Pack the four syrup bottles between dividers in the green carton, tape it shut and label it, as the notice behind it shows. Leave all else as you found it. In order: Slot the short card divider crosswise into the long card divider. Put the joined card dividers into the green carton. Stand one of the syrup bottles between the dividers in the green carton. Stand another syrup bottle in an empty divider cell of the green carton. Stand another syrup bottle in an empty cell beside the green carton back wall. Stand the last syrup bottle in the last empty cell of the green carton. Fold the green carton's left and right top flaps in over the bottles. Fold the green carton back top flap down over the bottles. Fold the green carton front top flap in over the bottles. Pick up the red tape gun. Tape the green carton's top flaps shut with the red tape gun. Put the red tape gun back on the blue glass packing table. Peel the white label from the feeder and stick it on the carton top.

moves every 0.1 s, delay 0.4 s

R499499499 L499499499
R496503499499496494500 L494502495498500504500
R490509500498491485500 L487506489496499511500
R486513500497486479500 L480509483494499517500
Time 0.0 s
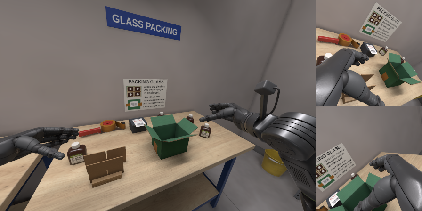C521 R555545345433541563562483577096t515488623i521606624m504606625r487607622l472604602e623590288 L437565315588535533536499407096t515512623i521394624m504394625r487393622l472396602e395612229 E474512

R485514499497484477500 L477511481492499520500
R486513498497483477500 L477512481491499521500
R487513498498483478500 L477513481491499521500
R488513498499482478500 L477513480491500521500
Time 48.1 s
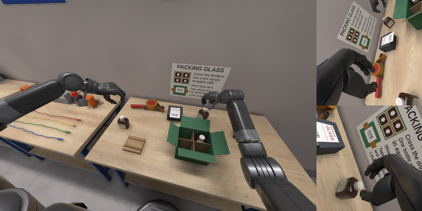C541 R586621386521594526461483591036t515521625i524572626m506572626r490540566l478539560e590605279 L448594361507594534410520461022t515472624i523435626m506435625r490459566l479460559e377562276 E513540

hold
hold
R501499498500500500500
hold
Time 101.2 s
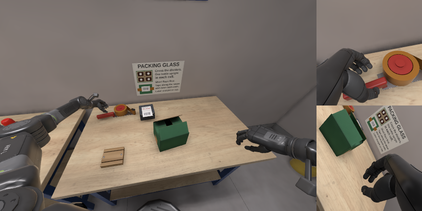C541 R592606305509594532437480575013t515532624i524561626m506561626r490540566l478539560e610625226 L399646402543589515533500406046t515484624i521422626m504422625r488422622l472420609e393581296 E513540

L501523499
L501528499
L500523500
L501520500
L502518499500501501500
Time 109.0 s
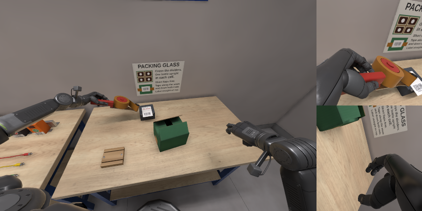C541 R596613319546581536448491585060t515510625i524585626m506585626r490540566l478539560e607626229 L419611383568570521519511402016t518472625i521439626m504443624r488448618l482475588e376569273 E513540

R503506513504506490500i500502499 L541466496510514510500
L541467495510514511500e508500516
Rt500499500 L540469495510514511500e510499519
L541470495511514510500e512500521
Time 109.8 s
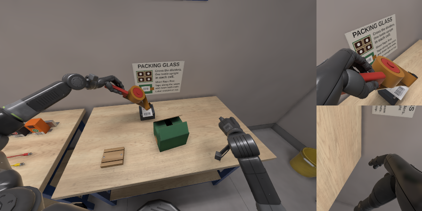C541 R600619333575557533464495593096t515489623i524605624m507605625r490540566l478539560e598631235 L449587380551584518473536410016t518472625i521440626m504443624r488448618l482474588e380569282 E513540

L547481494510514510500
L547483493510514510500
L547482493510514510500
L548483493510514510500
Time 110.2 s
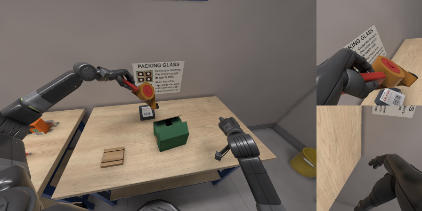C541 R600619333575557533464495593096t515488623i524605624m507605625r490540566l478539560e598631234 L466579379541589520450540423016t518472625i521440626m504443624r488448618l481474588e386569292 E513540

L547483493510514510500
L547484493510514510500
L547483493511514510500
L547483493511514510500e537484521
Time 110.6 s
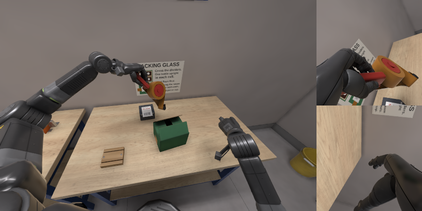C541 R600619333575557533464495593096t515488623i524605624m507605625r490540566l478539560e597631235 L485573377531592525430540440016t518472625i521440626m504443624r488448618l481474588e396568303 E513540

L547483493510514510500e538480519
L547484493510514510500e542480518
L546486493510514510500
L546484493510514510500
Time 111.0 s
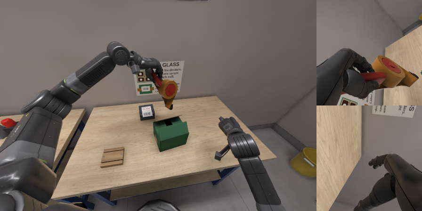C541 R600619333575557533464495593096t515488623i524605624m507605625r490540566l478539560e597631234 L503567376522592532415535461016t518472625i521440626m504443624r488448618l481474588e410564313 E513540

L546487493510514510500
L547492492511514511500
L550496492512515512500
L554499492512516512500
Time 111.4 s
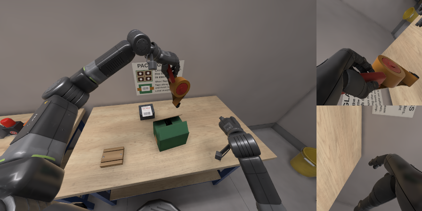C541 R599618333575557533464495593096t515488623i524605624m507605625r490540566l478539560e597631235 L522561374515590540404524483016t518472625i521440626m504443624r488448618l481474589e426556320 E513540

L556504492512517512500
L554507492512516512500e556487493
L544507493510514510500
L531504494508510507500
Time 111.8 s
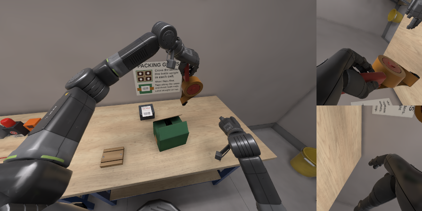C541 R599618333575557533464495593096t515488623i524605624m507605625r490540566l478539560e597631235 L541559372510586550400508505016t518472625i521440626m504443624r488448618l481474589e445550323 E513540

L515503497505506504500
L504499498
hold
hold
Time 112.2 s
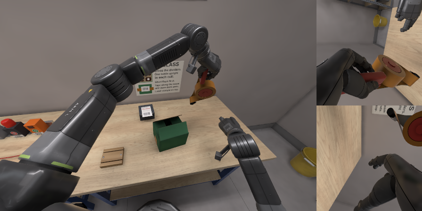C541 R599619333575557533464495593096t515488623i524605624m507605625r490540566l478539560e596631234 L561562370508580560404489526016t518472624i521440626m504443624r488448619l481474589e467546321 E513540

hold
hold
hold
L497498498
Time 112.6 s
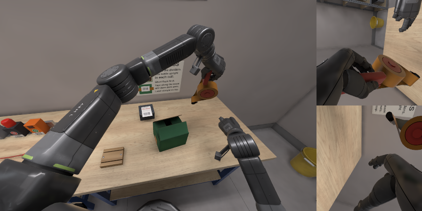C541 R599619333575557533464495593096t515488623i524605624m507605625r490540566l478539560e596631234 L564563370507578562405486529016t518472624i521440626m504443624r488448619l481474589e472545320 E513540

R498498499 L496498498500500500500
hold
hold
hold
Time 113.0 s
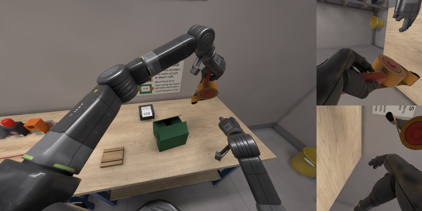C541 R599619333575557533464495593096t515488623i524605624m507605625r490540566l478539560e596631234 L564563370508578562405486529016t518472624i521440626m504443624r488448619l481474589e472545320 E513540

hold
B499495508
B498485522
B497472540
R503499497500500500500 B497462554
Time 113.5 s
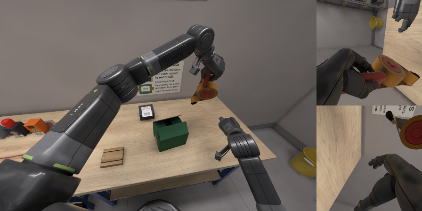C541 R599618333575557533464495593096t515488623i524605624m507605625r490540566l478539560e596631234 L564563370507578562405486529016t518472624i521440626m504443624r488448619l481474589e472545320 E513540

B496455564
B496451570
B496451571
B496454567
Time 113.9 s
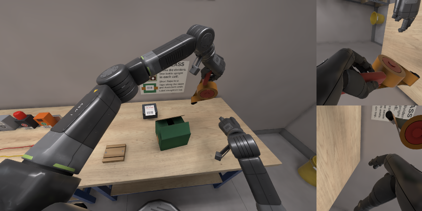C541 R600618333575557533464495593096t515488623i524605624m507605625r490540566l478539560e597631233 L564563370508578562405486529016t518472624i521440626m504443624r488448619l481474589e474545321 E513540

B497462556
B497470543
B498482526
hold
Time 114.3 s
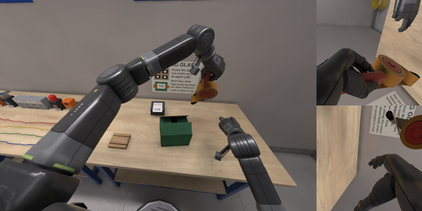C541 R599618333575557533464495593096t515488623i524605624m507605625r490540566l478539560e594631234 L564563370507578562405485529016t518472624i521440626m504443624r488448619l481474589e471545322 E513540

hold
hold
hold
hold
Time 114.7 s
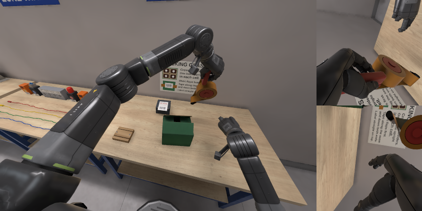C541 R598619333575557533464495593096t515488623i524605624m507605625r490540566l478539560e594631235 L563564370507578562405485529016t518472624i521440626m504443624r488448619l481474589e470546321 E513540

hold
hold
hold
hold
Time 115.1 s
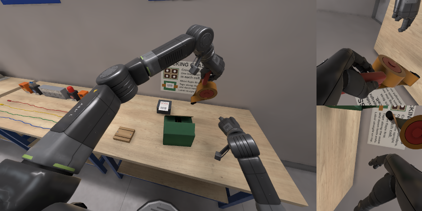C541 R599618333575557533464495593096t515488623i524605624m507605625r490540566l478539560e597631234 L564563370507578562405486529016t518472624i521440626m504443624r488448619l481474589e472545320 E513540

hold
R485494504
R470489508
R456485513
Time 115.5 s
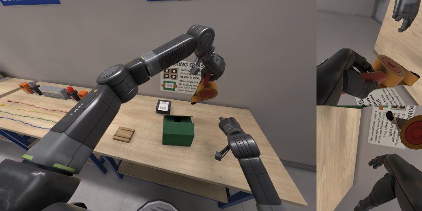C541 R599618333575557533464495593096t515488623i524605624m507605625r490540566l478539560e596631234 L564563370507578562405486529016t518472624i521440626m504443624r488448619l481474589e472545320 E513540

R449485516
R445488517
R444491517e478491536 L499499497
R445494516e490484537 L502507492499500499500
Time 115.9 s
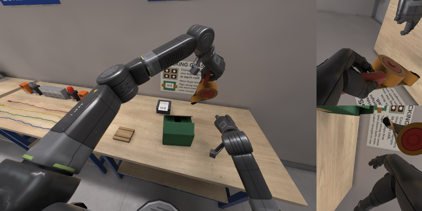C541 R592616335575557533464495593096t515488623i524605624m507605625r490540566l478539560e593632239 L564563370507578562405486529016t518472624i521440626m504443624r488448619l481474589e472545320 E513540

R447497516e485485534 L505518486498499499500
R447501517e471491527 L507530481496499500500
R446502517500499500500 L508535478495499500500
R445502517 L509538476494498499500
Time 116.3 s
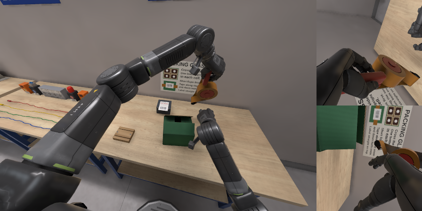C541 R571612342575557533464495593096t515488623i524605624m507605625r490540566l478539560e581631253 L564564369507578562405486529016t518472624i521440626m504443624r488448619l481474589e472546320 E513540

R445502516e472484526 L510538476493498499500
R448503515e484475531 L509535478490497499500
R454507514e491471531 L509530481487497499500
R470516509500499501500e500479520 L507522486486496499500
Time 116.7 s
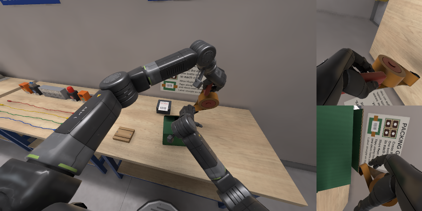C541 R549613349576557533463495593096t515488623i524605624m507605625r490540566l478539560e571626265 L567577362506582557405488529016t517472624i521440626m504442624r488448619l481474589e471551321 E513540

R485525504500497501500e511488510 L505517489486497499500
R498527499500491501500e525497500 L502508493491498499500
R501522497500485501500e532502493
R502517496500481501500 L500497498
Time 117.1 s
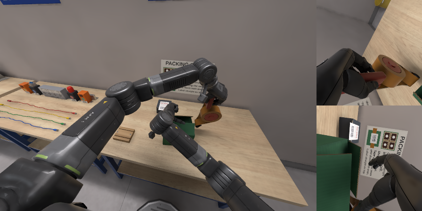C541 R529615355576556533463495593096t515488623i524605624m507605625r490540566l478539560e563617276 L571591354505590544404493526016t517472624i521440626m504442624r488448619l481474589e473560321 E513540

R501515496500480500500 L500497499
R501515497500481500500
R501515498500483500500
R501516498500489500500
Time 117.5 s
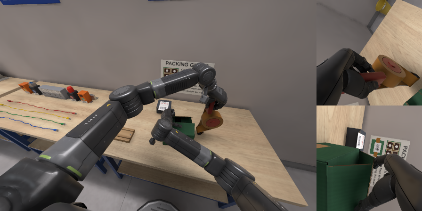C541 R527625356570557543451495587096t515488623i523605624m507605625r490540566l478539560e570615277 L572595351505594534403496524016t517472624i521440626m504443624r487448619l481474589e475563320 E513540

R501517498
R500513499t503501500i503501499
Rt505500500i504502499
Rt507499500i504500500
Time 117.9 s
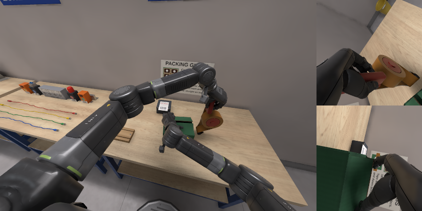C541 R527630356557557559431494572096t513488623i522604624m507605625r490540566l478539560e582616273 L572595352504594534403496524016t517472624i521440626m504443624r487448619l481474589e475563320 E513540

Rt508499501i505499501
Rt508499500i505497501
Rt509499500i505496501
Rt509499500i505493502
